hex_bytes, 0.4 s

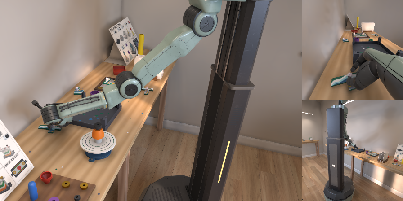R -419 847 1195, -48 82 32, 54 -1 84, 11, tips 19 35 149, 21 78 150, 8 52 89, -13 48 80. Base. Camera 1678, 4 49 87, 100 -8 0

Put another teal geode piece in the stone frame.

812800849800800800E64800800800800800800800800800800800800800800800
